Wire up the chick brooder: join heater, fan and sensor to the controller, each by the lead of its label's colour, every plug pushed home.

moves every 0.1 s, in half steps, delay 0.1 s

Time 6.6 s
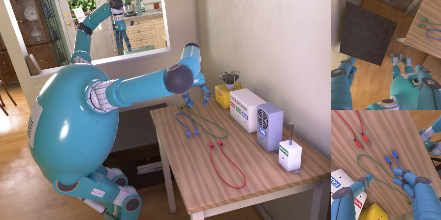C525 R520629534500600500405500531041t500466646i512524647m488524647e504573463 L435578643500600500550500413126t500575645i512426647m488426647e375551675

R536540447500472500500t500503499i500496499m500496499
R536542447498472499500t500513496i500488497m500488497
R536542447498474499500t500504500i500499500m500499500
R536540447500474500500t500513497i500492498m500492498
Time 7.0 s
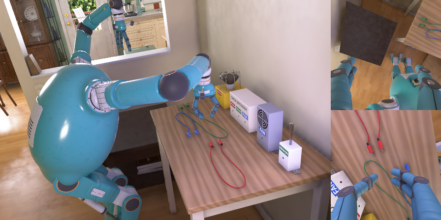C525 R530640521500600500400500509019t500479644i512515645m488515645e498576454 L435578643500600500550500413126t500575645i512426647m488426647e375551675

R534540446500474500500t500500501i500505501m500505501
R534540446501474498500t500499501
R535540448501474498500
R530536455498476499500
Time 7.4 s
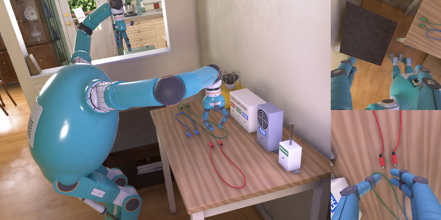C525 R536647511500600500400500492021t500480645i512518646m488518646e495577450 L435578643500600500550500413126t500575645i512426647m488426647e375551675

R524528463498480499500
R515516479
hold
R500500500500500500500
